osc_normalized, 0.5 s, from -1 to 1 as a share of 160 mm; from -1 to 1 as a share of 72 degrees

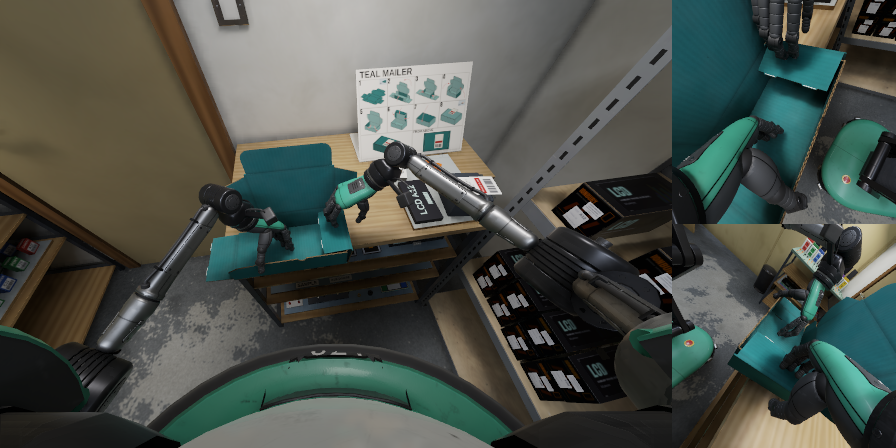R 461 -31 902, 1 4 -100, -17 98 4, 51, tips 15 16 124, 21 79 125, 4 85 126, -13 78 122, -28 80 109. L 370 156 864, -47 -2 -88, -79 47 41, 96, tips 16 8 123, 21 -105 124, 4 -106 125, -12 -108 121, -28 -104 102. Base. Head 0 53. Camera 83 0 1409, 59 0 -81, 0 -100 0

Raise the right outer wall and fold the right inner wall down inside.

[0.003, 0.000, 0.000, 0.000, 0.000, 0.000, 0.11, 0.000, 0.000, 0.000, -0.001, -0.007, -0.001, 0.005, -0.042, -0.010, 0.000, 0.000, 0.000, 0.000, 0.000, 0.000, 0.000, 0.000, 0.000, 0.000, 0.000, 0.000, -1.00, 0.000, 0.000, 0.000, 0.000, 0.000, 0.000, 0.000, 0.000, 0.000, -0.006, 0.003, 0.003, 0.000, 0.000, 0.000, 0.000, 0.000, 0.000, 0.000, 0.000]
